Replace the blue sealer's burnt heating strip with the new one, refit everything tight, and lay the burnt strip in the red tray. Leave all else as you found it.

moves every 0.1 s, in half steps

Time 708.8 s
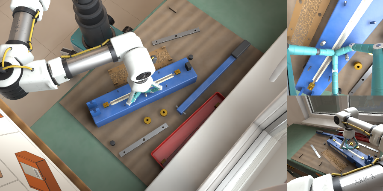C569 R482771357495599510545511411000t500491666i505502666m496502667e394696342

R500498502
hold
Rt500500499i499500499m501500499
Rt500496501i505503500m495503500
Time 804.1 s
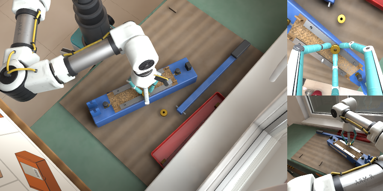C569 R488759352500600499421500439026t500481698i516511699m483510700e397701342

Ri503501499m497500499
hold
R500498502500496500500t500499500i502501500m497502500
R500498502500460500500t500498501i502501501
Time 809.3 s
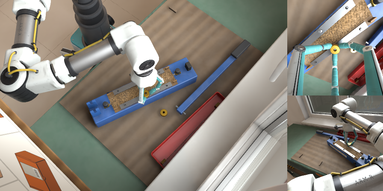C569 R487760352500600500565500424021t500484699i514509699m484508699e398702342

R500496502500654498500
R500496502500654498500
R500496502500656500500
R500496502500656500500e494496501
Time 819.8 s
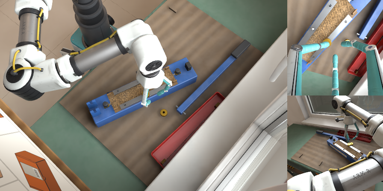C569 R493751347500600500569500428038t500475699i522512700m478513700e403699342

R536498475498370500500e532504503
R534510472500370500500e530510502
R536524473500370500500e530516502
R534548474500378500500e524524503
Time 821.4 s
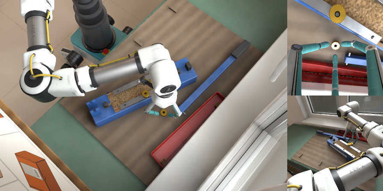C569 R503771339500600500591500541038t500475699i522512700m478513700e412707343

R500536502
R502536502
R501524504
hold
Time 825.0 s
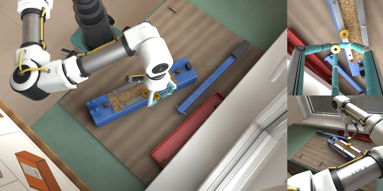C569 R497752348500600500530500595021t500484699i516509700m486508699e407701342

R462472547500366502500t500518494i474484488m524488489
R462480547500366500500m523488490e470496498
R462486547500366500500e470498498
R462492547502366500500i475485489e472502498
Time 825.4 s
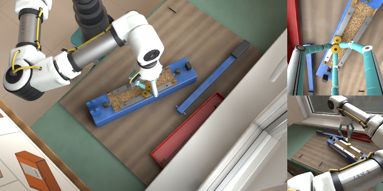C569 R490750355500600500455501589020t500484698i516509699m487508699e403700342

R462498547502368502500e472504498
R462502547500368502500e471506500
R463508548500372500500e469510500
R466514544500380500500e469514500
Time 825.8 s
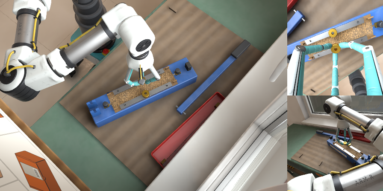C569 R484750363500600500406500534020t500484698i516509700m487508699e398701342

R472524535502406500500e473514501
R481528525502434500500
R489520514502464500500
Rt501511497i481489493m516492494
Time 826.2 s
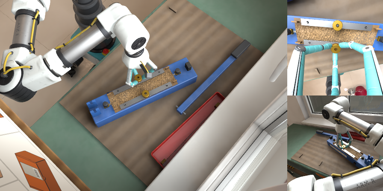C569 R481755366500600500400500497020t500484698i516509700m487508699e395703342

R499502504
Rt501511497i480488492
Rm516493494
hold
R499500504498500500500
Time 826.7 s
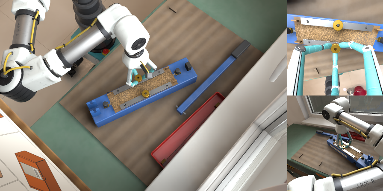C569 R481755366500600501400500497021t500484699i516509700m486508699e395703342

R499504504498498500500
R499508506
R499510504
R499510504
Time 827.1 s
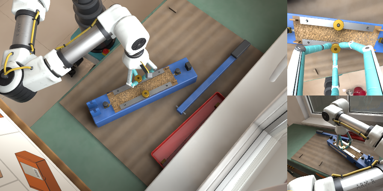C569 R481757366500600500400500496021t500484699i516509700m486508699e395703342

R500510502
R500508502
hold
hold
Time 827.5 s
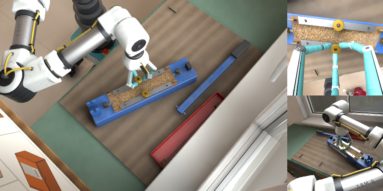C569 R481758366500600500400500496021t500484699i516509699m486509699e395704342

Rt501512496i480489492m515492494
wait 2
R499498504500522500500
R499498504500560500500
R499498504500594500500
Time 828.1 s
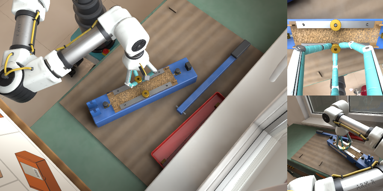C569 R481758366500600500401500514021t500484699i516509699m486509699e395704342

R499500504500614500500
R499500504500622500500
R499500504500624500500
R499500504500624500500t501515495i476487490m519490492
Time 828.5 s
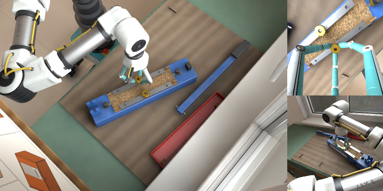C569 R481759366500600500433500574021t500483699i516508699m486508699e395705342

R499498504500624500500t501517494i474486489m521489491
R499498504500624500500t501518494i473486489m522488491
R499500504500624500500t501518494
R499500504500624500500t501518494m522489491
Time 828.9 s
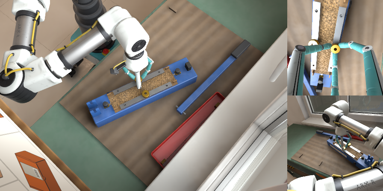C569 R481759366500600500498500600020t500483699i515508699m486507698e395705342

R499498506500624500500
R499498506500624500500
R499500506500624500500
R499500506500624500500
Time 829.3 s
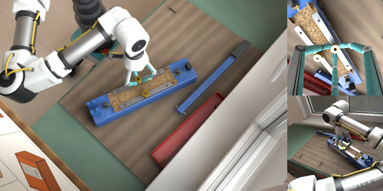C569 R481759366500600499564500577020t500483699i515509699m486507698e395705342

R501498506500624500500
R501498506500624498500
R501500506500624498500
R501498506500624498500
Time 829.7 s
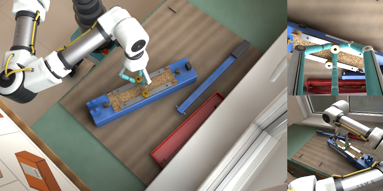C569 R480759366500600499599500516020t500483699i515509699m486507699e395706342

R501498506500624500500
R503500507500624500500
R503500507500624500500
R503498507500626498500
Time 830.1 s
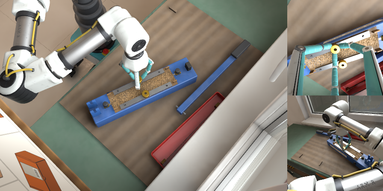C569 R480759366500600499585500448020t500484699i514509699m485507699e395706342

R503498507500626498500t501518494i475484489m524491491
R503498505500624498500
R503498505500624498500
R503500505500624500500
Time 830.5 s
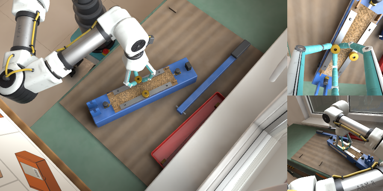C569 R480759366500600500530500405020t500484699i514509699m485508699e395706342

R503498505500624500500
R503498505500624500500
R503498505500624498500
R501500504500624498500t501515495i478485490m521491492
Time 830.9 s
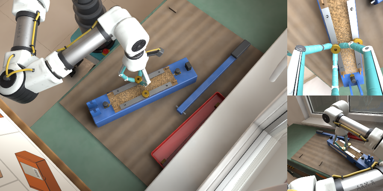C569 R480759366500600500460500408020t500484699i515509699m486508699e395706342

R502498502500596500500t500507498i490493496m510496497
R502498502500558500500t500499500i499500500m499500500
Rt500499500i500501500
Rt500498500i501501500m498500500
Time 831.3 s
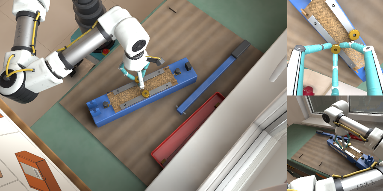C569 R481759366500600500431500427024t500483699i516510700m484510699e395706342

Rt500498500m498500500
Rt500496500i503501500m497501500
Rt500495500i504502500m496502500
Ri503501500m497502500
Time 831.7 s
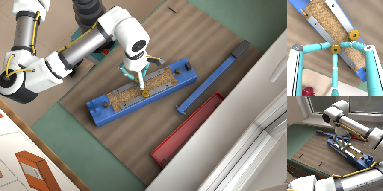C569 R481759366500600500431500427033t500478699i520512700m480511699e395707342

R499498504500484500500t500498501
R499498504500440500500t500499501
R500498502500394500500
R500496502500362500500
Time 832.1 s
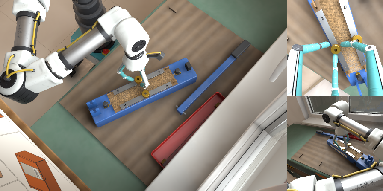C569 R481759366500600500462500407035t500476700i520512700m479512699e395707342

R500496500500350500500e496500499
R500496500498346500500
R500496502498346500500
R500496502500346500500
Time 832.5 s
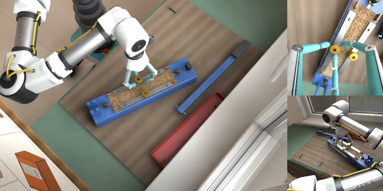C569 R481759366500600500547500412035t500476700i520512700m479512699e395707342

R499496504500346500500
R500498502500346500500e496502501
R499498504500346500500
R500498502500346500500
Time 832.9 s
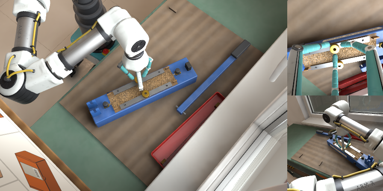C569 R481759366500600500598500481035t500476700i520512700m479512699e395708342

R499498504500346502500
R500498502498344500500
R500496502498344500500e496502501
R499498504500344500500
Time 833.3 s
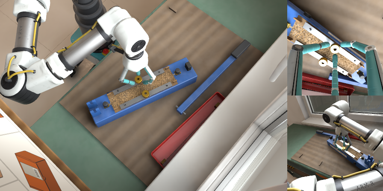C569 R481759366500600500576500565035t500476700i520512700m479512699e395709342

R499498504500346500500
R501498504500346500500
R500498502498346500500e498502502
R500496502498346500500
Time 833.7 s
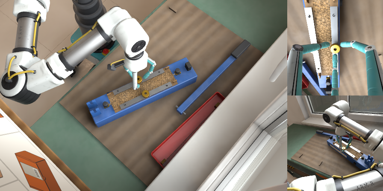C569 R481759366500600500498500600035t500476700i520512700m479512699e395709342

R500496502498346500500
R499498504500346500500
R500498502500346500500
R499498504500344500500e496502499
